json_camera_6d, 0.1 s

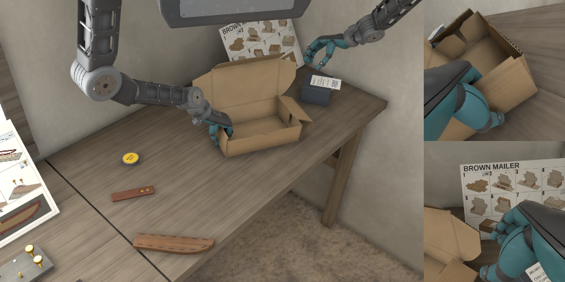R 359 -280 1499, -53 79 31, -48 -58 65, 46, tips 15 17 125, 21 77 125, 4 78 125, -12 78 121. L 30 1 1471, -1 76 65, -95 19 -24, 5, tips 16 -36 124, 20 -56 124, 4 -56 123, -12 -56 122. Base. Camera 966, 1 -76 -65
{"right": {"position": [0.359, -0.280, 1.499], "rotation": [-0.697, -0.195, -0.690, -0.482, -0.585, 0.653], "gripper": 0.046, "thumb": [0.015, 0.017, 0.125], "index": [0.021, 0.077, 0.125], "middle": [0.004, 0.078, 0.125], "ring": [-0.012, 0.078, 0.121]}, "left": {"position": [0.030, 0.001, 1.471], "rotation": [0.305, 0.626, -0.718, -0.952, 0.192, -0.237], "gripper": 0.005, "thumb": [0.016, -0.036, 0.124], "index": [0.020, -0.056, 0.124], "middle": [0.004, -0.056, 0.123], "ring": [-0.012, -0.056, 0.122]}, "base": [0.000, 0.000, 0.000]}

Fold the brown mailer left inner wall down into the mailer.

{"right": {"position": [0.379, -0.255, 1.492], "rotation": [-0.605, -0.073, -0.793, -0.594, -0.621, 0.511], "gripper": 0.074, "thumb": [0.015, 0.002, 0.125], "index": [0.021, 0.091, 0.125], "middle": [0.004, 0.091, 0.125], "ring": [-0.012, 0.092, 0.121]}, "left": {"position": [0.028, 0.005, 1.473], "rotation": [0.305, 0.626, -0.718, -0.952, 0.188, -0.240], "gripper": 0.000, "thumb": [0.017, -0.050, 0.119], "index": [0.020, -0.047, 0.121], "middle": [0.004, -0.055, 0.122], "ring": [-0.012, -0.055, 0.121]}, "base": [0.000, 0.000, 0.000]}
